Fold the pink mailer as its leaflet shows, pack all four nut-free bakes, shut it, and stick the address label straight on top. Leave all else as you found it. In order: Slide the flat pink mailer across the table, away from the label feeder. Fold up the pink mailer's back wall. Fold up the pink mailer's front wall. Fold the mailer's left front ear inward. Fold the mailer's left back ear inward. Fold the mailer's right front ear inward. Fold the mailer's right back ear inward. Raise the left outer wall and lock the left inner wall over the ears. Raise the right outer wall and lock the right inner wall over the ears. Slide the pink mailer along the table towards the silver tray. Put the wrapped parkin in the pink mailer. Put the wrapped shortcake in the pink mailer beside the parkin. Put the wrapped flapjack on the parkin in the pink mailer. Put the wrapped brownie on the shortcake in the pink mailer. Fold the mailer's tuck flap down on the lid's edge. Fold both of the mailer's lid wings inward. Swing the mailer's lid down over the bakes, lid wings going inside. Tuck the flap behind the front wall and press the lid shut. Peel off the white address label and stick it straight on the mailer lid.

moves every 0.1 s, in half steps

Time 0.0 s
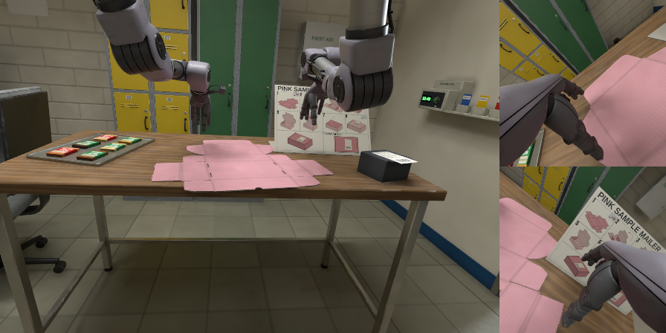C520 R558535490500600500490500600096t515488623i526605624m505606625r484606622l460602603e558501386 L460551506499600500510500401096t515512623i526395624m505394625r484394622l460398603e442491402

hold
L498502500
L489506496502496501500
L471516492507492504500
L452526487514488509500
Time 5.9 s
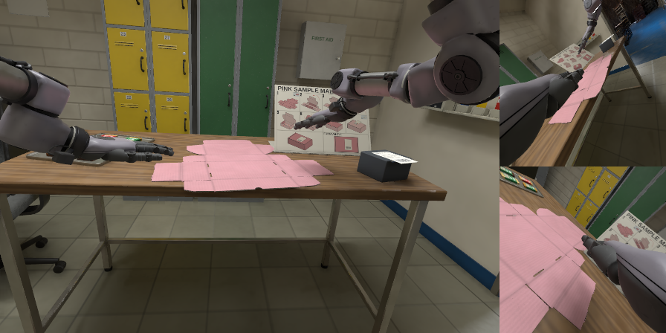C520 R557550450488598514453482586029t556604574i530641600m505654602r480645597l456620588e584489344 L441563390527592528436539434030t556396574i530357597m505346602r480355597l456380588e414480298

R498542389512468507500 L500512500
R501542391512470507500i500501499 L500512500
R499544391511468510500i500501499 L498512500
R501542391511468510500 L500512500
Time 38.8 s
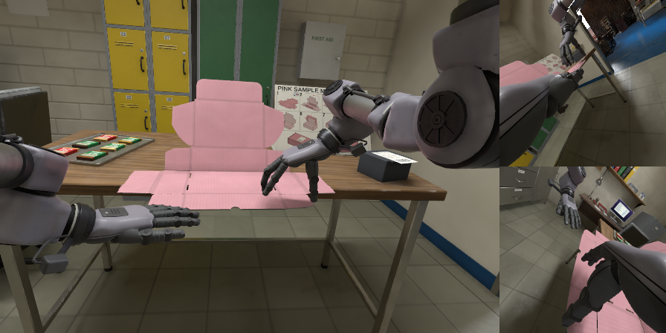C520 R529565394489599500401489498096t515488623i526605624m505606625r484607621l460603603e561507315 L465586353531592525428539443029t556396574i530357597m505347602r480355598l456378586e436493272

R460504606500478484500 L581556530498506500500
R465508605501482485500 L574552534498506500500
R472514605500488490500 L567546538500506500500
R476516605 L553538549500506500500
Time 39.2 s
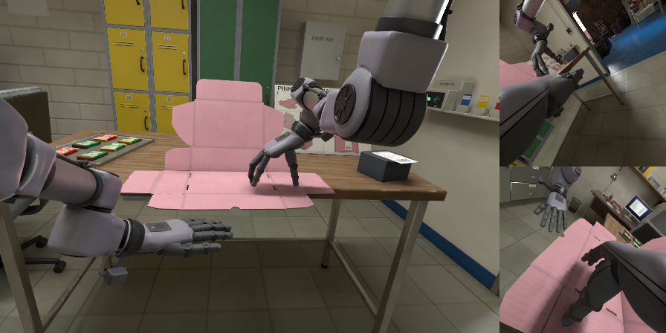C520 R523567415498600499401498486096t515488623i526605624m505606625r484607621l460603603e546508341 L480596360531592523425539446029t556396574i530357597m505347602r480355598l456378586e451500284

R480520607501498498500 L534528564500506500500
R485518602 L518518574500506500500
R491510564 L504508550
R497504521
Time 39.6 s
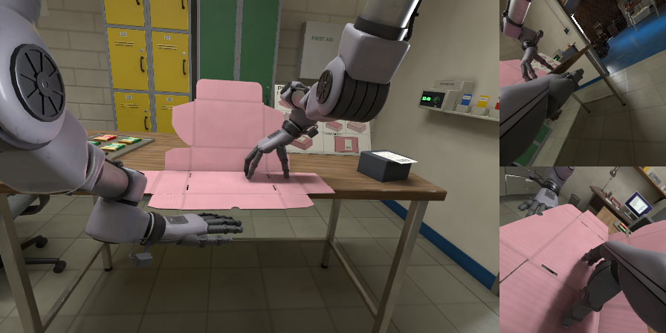C520 R520570433499600500401498486096t515488623i526605624m505606625r484607621l460603603e545504362 L484600373532592522424539449029t556396574i530357597m505347602r480355598l456378586e454505297

R501504496
hold
L499498502500500500500
hold
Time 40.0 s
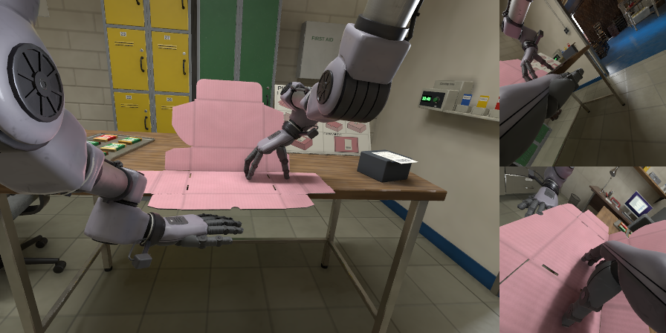C520 R520570432498600500401499486096t515488623i526605624m505606625r484607621l460603603e545504362 L484600372532592522424539448029t556396574i530357597m505347602r480355598l456378586e454505297

hold
R500500500
hold
hold
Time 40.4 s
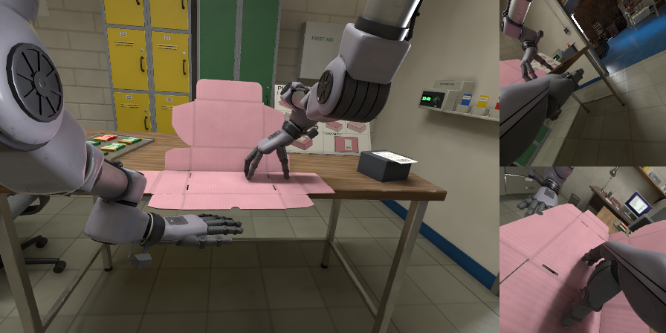C520 R520570432498600500401498486096t515488623i526605624m505606625r484607621l460603603e545504362 L484600371532592522424539448029t556396574i530357597m505347602r480355598l456378586e454505297

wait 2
R500502500
R500506500
R500510500
R500512500
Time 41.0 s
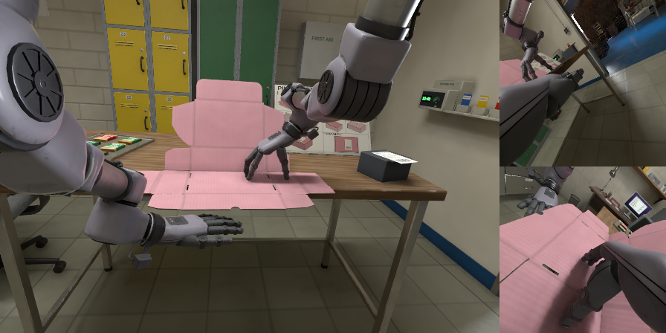C520 R520571432498600500401498486096t515488623i526605624m505607625r484607621l460603603e545504362 L484600371532592522424539448029t556396574i530357597m505347602r480355598l456378586e454505297

R500512500
L498500500
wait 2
Rm500499502
R499510504500504498500t499500500
R500510508500506498500
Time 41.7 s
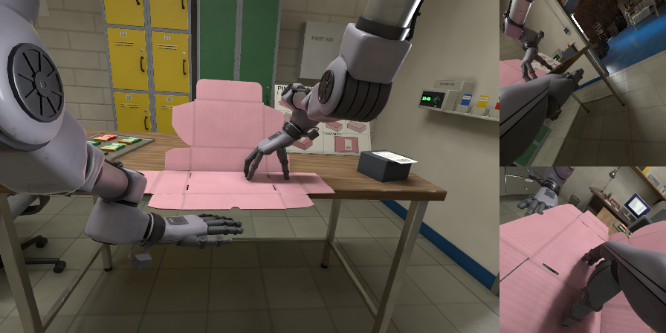C520 R520571433497600500401497486096t516487623i526605624m505607625r484607621l460603603e545504362 L484600371532592522424539448029t556396574i530357597m505347602r480355598l456378586e454505297

R500510510499506496500
R500510510499506496500
hold
R501510504501504498500t498500500m500497502
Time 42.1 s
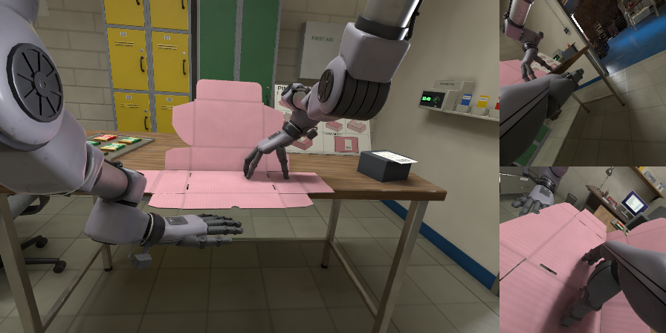C520 R520571434497600499401497489096t516487623i526605624m505609625r484607621l460603603e545503364 L484600371532592522424539448029t556396574i530357597m505347602r480355598l456378586e454505297

Rm500496502
Rt497501500
Rm500495501
R501516498
R503522495m500494501
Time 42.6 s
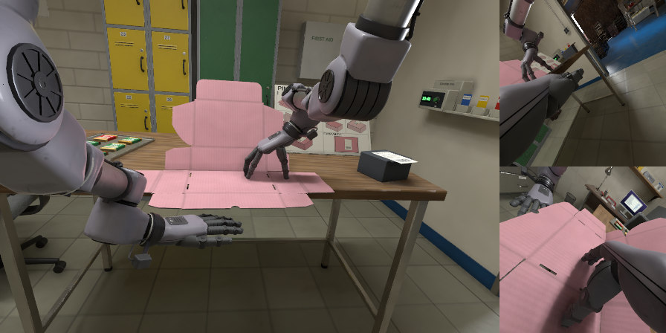C520 R520571434496600500401497490096t516487623i526605624m505608625r484607621l460603603e545503363 L484600371532592522424539448029t556396574i530357597m505347602r480355598l456378586e454505297

R504524493
R504526489
R505528486m500494502
R505528485t497503501m500493502 L500500498
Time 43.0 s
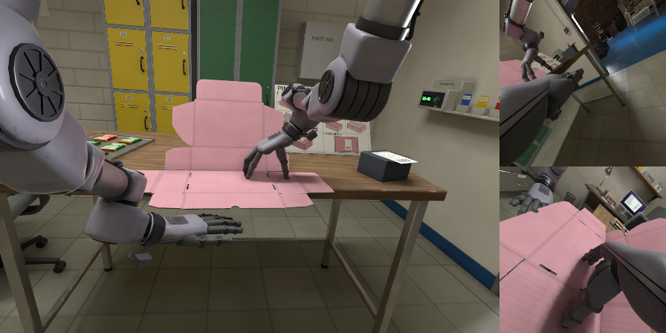C520 R520571434497600501401497490096t515486622i526605624m505608624r484607621l460603603e545504362 L484600372532592522424539448029t556396574i530357597m505347602r480355598l456378586e454505298

hold
Rt498504501
Rm500493503
Rt499505501
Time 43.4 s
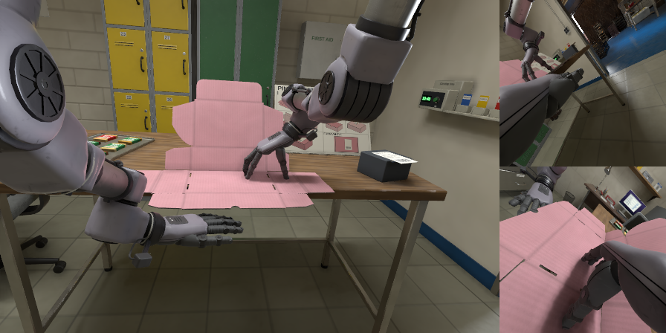C520 R520571434496600501400496491096t514486622i526605624m505608624r484607621l460603603e545504361 L484600372532592522424539448029t556396574i530357597m505347602r480355598l456378586e454505298

R507528486m500492503 L501496496
Rt499505502m500492503 L500478498
R505530486 L500456500
R505532485m500491503 L500444500
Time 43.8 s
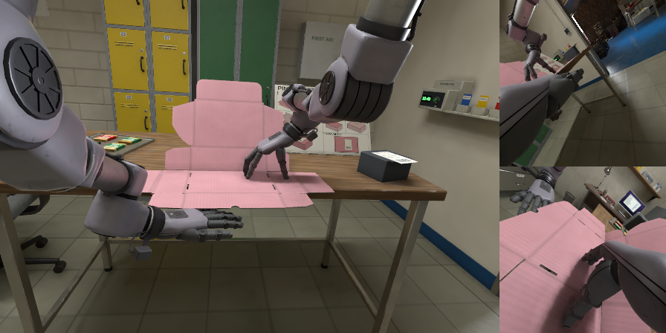C520 R520571434496600501400496491096t514487622i526605624m505608624r484607621l460603603e546504361 L484595373532592522424539449029t556396574i530357597m505347602r480355598l456378586e456504295

Rt500505502 L500444502
Rt500506502m500490504 L499444506l500499499
L498444511
L497446521
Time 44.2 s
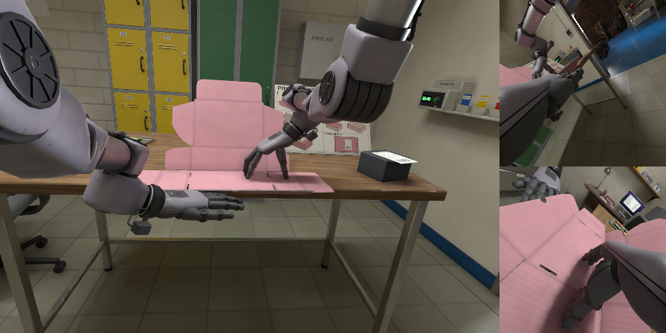C520 R520571434496600502401496491096t514487622i526605624m505608625r484607621l460603603e546504361 L484584374533592521424539448029t556396574i530357597m505347602r480355598l456379587e459502290

Rt500507502m500490503 L495450530
Rm500489503 L491456541502500501500l499495494
Rt501507502 L491464549502500501500
L491474556500500502500l498492491
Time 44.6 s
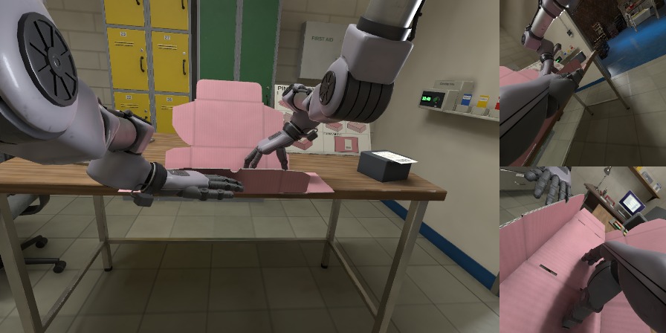C520 R520571434496600502400496491096t514486622i526605624m505608625r484607621l460603603e546504361 L483576381532593521423538448029t556396574i530357597m505347602r480355598l457383591e461502292

Rt501508502m500488503 L489484556499498502500
L489496550499498504500l499494492
L490504544497500505500l499496495
Rt501509503 L493510532497500503500
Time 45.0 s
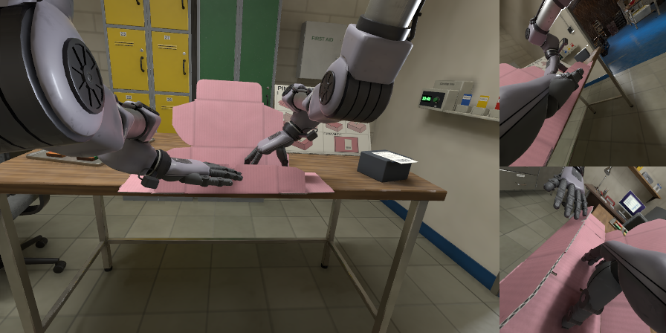C520 R520571434496600502401496491096t515486622i526605624m505608625r484607621l460603603e545504361 L481574392529593520422536448029t556396574i530357597m505347602r480355598l455375581e461505300

Rt501510503m500488503 L493512524497498503500l500499499
Rt501511503m500487503 L495510512l500499499
Ll500501501
Rt501511503 L498504499l500500501
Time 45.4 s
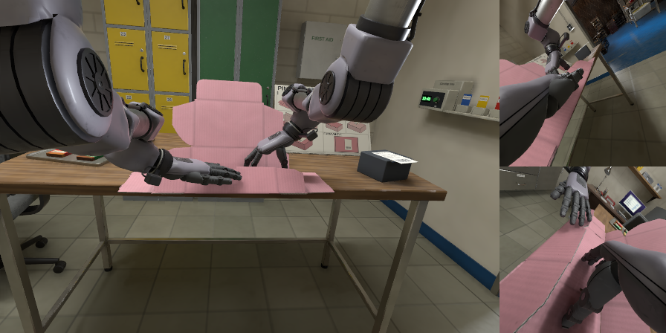C520 R520571434496600502401496490096t515486622i526605624m505608625r484607621l460603603e545504361 L480575396528594520422534448029t556396574i530357597m505347602r480355598l455374580e461506304

Ll500501502
Rt501512503 Ll500501502
Rm500486503 Ll501504505
Rt501513504
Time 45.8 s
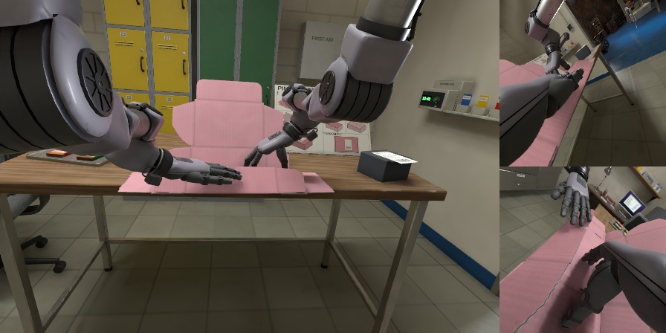C520 R520571434496600502401496490096t515486622i526605624m505608625r484607621l460603603e545504361 L480575396528594520422535448029t556396574i530357597m505347602r480355598l455375582e461506304

hold
Rt502514504m500485503 Ll501503503
Rm500485502 Ll501503504
Rm500484502
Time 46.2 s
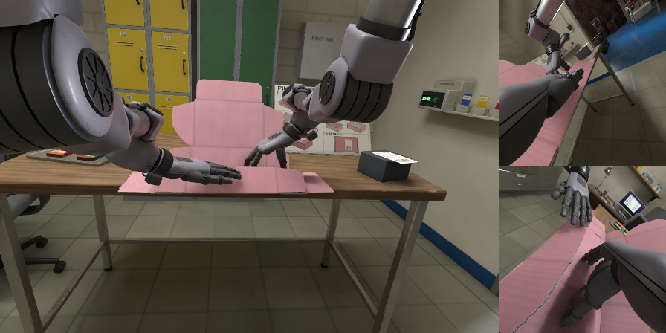C520 R520571434496600502401496490096t515487623i526605624m505608625r484607621l460603603e546504361 L480575396528594520422535448029t556396574i530357597m505347602r480355598l455376583e461506304

hold
Ll501504505
Rt501514504m500483503 L499506494496500501500l501504504
hold
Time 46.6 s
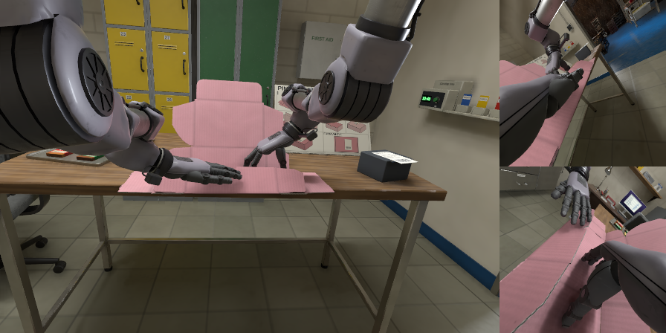C520 R520571434496600502401497490096t515487623i526605624m505608625r484607621l460603603e545504361 L480575396528594520422535448029t556396574i530357597m505347602r480355598l456377584e461506304

Ll501504504
R506532484m500482503
Ll501504505
hold
Rm500481503
hold
Rm500480503
L498506492l501504505
Rt501513503 L499502480498500499500
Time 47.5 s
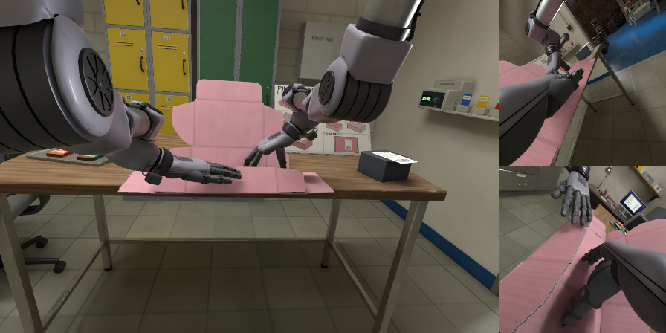C520 R520571434496600502401497490096t515488623i526605624m505608625r484607621l460603603e545504362 L480575396528594520422535448029t556396574i530357597m505347602r480355598l456378585e461506304

Rt501512503m500479503 L502498467
L504498458499498496500l501504504
L509498459499498496500l501504504
Rm500479503 L507502459499500496500l501503502
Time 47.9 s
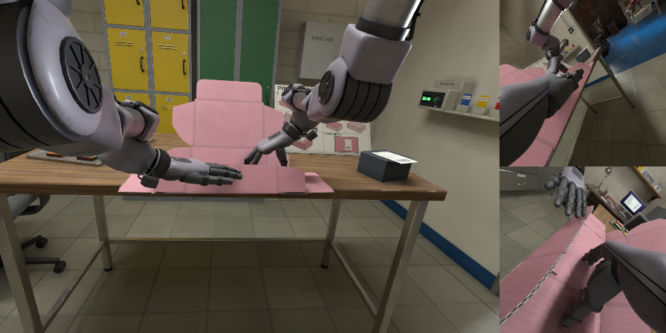C520 R520571434496600502401496490096t515487623i526605624m505607625r484607621l460603603e545504362 L481573390530593521423537448029t556396574i530357597m505347602r480355598l457382590e462504298

L506504464499500496500
L504508464500500498500l500500499
L505510468500500498500l500499499
Rt501514504m500478504 L506510472l500498498
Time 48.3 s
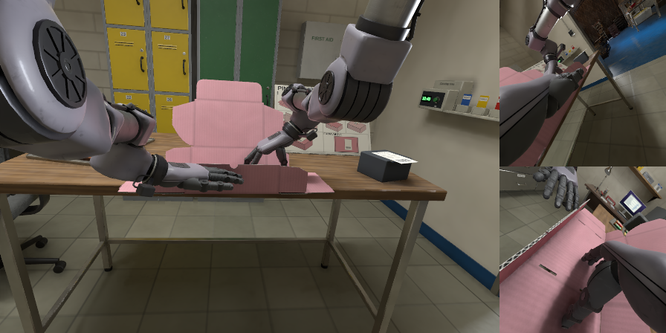C520 R520571434496600502401496490096t515486623i526605624m505607625r484607621l460603603e545504362 L482574384532592522423539449029t556396574i530357597m505347602r480355598l457383590e461502293

L504508474l500497498
Rt501515504 L505506468l500497498
Rm500478503 L503504462l500498498
L505500453l500498497
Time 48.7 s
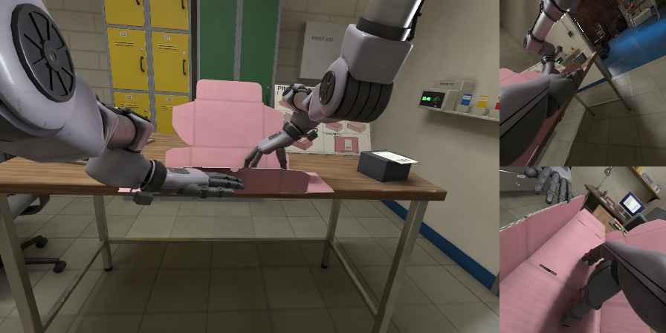C520 R520571434496600502401496490096t515487623i526605624m505607626r484607621l460603603e546504362 L483575378532592522423539449029t556396574i530357597m505347602r480355598l456379587e462501289

L506498449l500499498
Rm500477502 L505498462
hold
hold
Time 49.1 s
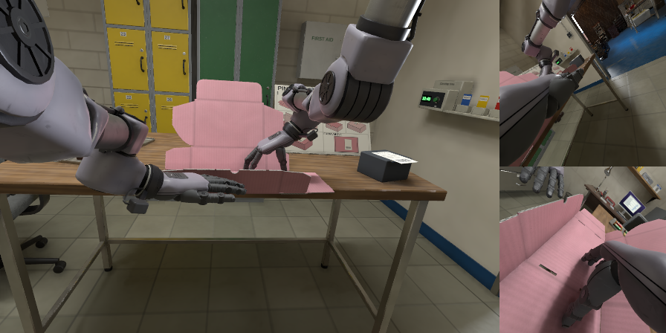C520 R520571434496600502401496490096t515487623i526605624m505607626r484607621l460603603e546504362 L484575372532592522424539448029t556396574i530357597m505347602r480355598l456378585e463498284

Rt501514503
Rt501513503
Rm500477501
L501502494
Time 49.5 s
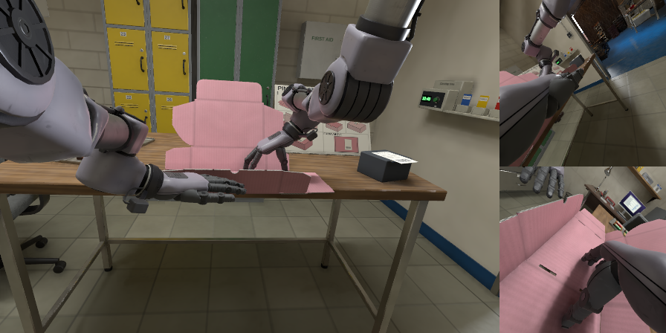C520 R519571434496600502401496490096t515486622i526605624m505607625r484607621l460603603e546504362 L484575372532592522423539448029t556396574i530357597m505347602r480355598l456378585e463498284

Rt501515504 L500502492
hold
Rt501516504
hold
Rt501517504
R509532486
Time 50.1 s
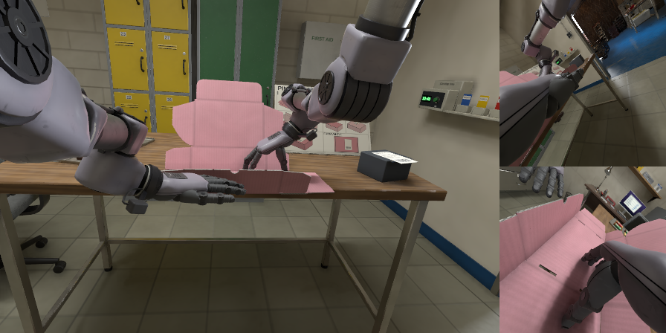C520 R519571434496600502401496490096t515486622i526605624m505607625r484607621l460603603e545504362 L484575372532592522423539449029t556396574i530357597m505347602r480355598l456378585e463498284

R507530488497502495500
R508530492497504495500t501517504m500477503
R509530494497506495500t501517504
R508528498497506495500
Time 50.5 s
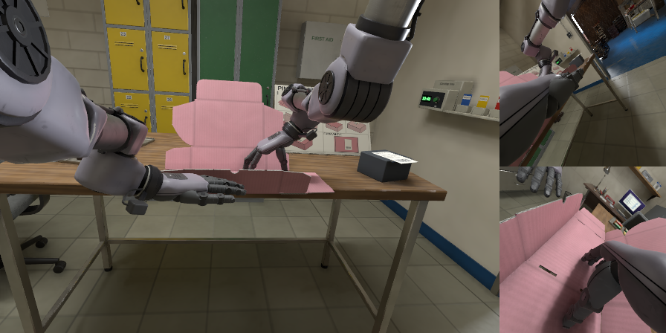C520 R520571434496600501400496492096t514487623i526605624m505607625r484607621l460603603e545504362 L484575371532592521423539448029t556396574i530357597m505347602r480355598l456378585e463498284

R506528501497506497500t502517504m500476503
R506528501499506496500t502517504 L500500498
hold
R505530495499504494500m500481502
Rm500482502
Rm500483503
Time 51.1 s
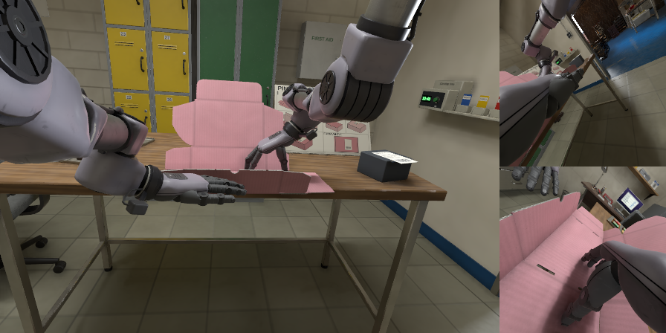C520 R520571435496600501400496494096t516488623i526605624m505602626r484607621l460603603e546504362 L484575371532592521424539448029t556396574i530357597m505347602r480355598l456378585e463498284

Rm500484503 L495494497500498498500
R505528495t499515504m500485503 L476464493489484490500
R502526493m500485502 L451434491479468482500
Rm500485502 L426432499475458479500
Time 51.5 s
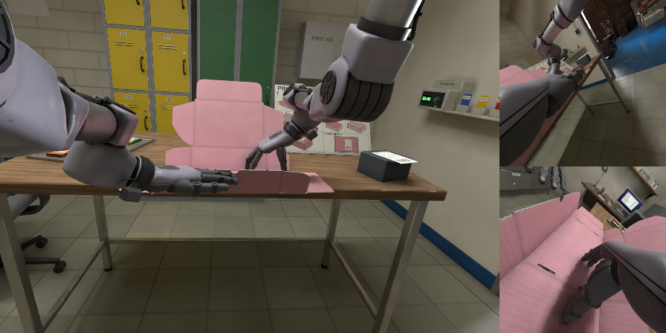C520 R520571435496600501400496494096t516490624i526605624m505603626r484607621l460603603e546504362 L479568370536591519432539438029t556396574i530357597m505347602r480355598l456378585e459496279

Rt498513503m500486502 L410448511474458477500
Rt499512503m500487502 L395462525474458477500
Rt498512503m500488502 L389472533474458477500
R503526495t498512503 L395480543474456477500
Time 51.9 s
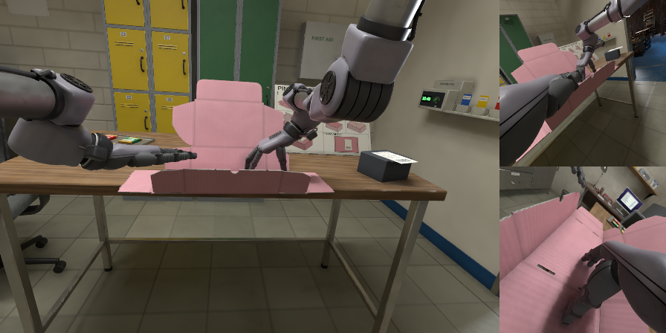C520 R520571435496600501400496494096t516490624i526605624m505603626r484607621l460603603e546504362 L463560373544589514457535417029t556396574i530357597m505347602r480355598l456378585e437494274

Rt498512503m500489502 L404488554472456478500
Rt498511503m500490503 L429500572473458480500
Rm500491503 L451510590475458479500
Rt498510503 L469520604475456479500
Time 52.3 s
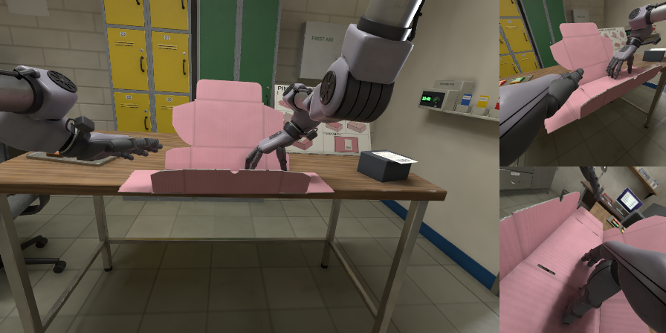C520 R520571435496600501400496494096t515490624i526605624m505604626r484607621l460603603e546504362 L445558388555582512493519402029t556396574i530357597m505347602r480355598l456378585e425497283

Rm500491502 L476524606475458481500
Rt498509502m500491502 L488516571485474489500
Rt498508502m500492502 L494506528
hold
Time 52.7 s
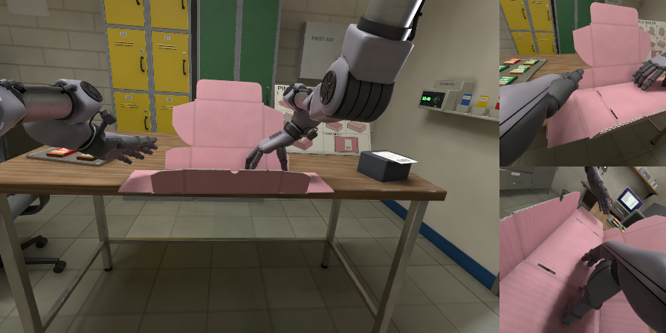C520 R520571435496600501400496494096t515490624i526605624m505604626r484607621l460603603e546504362 L442561403561578514513507401029t556396574i530357597m505347602r480355598l456378585e430504295

Rt498507501m500493502
Rm500494502
hold
Rt498507502m500495502 L498502500
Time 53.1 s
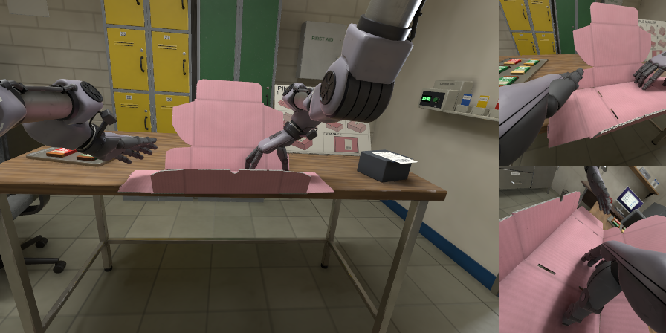C520 R520571435496600501400497494096t515489623i526605624m505604625r484607621l460603603e546504362 L442561403560579514514507401029t556396574i530357597m505347602r480355598l456378585e430504295

L499502502
Rt498506502m500496502 L499500502
hold
Rt498505501m500497502 L498500499
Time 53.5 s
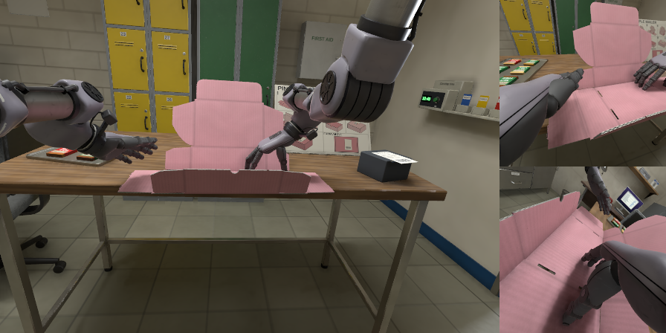C520 R520571435496600501400496494096t515490624i526605624m505604625r484607621l460603603e546504362 L442561404560579514514508401029t556396574i530357597m505347602r480355598l456378585e431504296

hold
Rt498504501m500498502
Lt510507504i499505505m500502502
Rt498503501m500499502 Lt522531520i499511512m500513511r501506506l500501502
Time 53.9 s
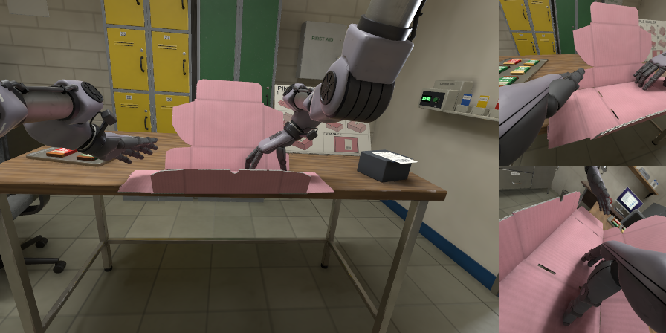C520 R520571435496600501400496494096t515490624i526605624m505604625r484607621l460603603e546504362 L442561404560579514514508401031t561400576i530359600m505348603r480355598l456378585e430504296

Lt515561538i497526521m500527517r502516514l501506507
Rt498502500m500500502 Lt482585546i497528520m500533518r503527520l503513513
Lt441586532i498520513m500527512r503526516l503515514
Rt498501500m500500502 Lt449557514i499512506m500520506r502516508l503512510
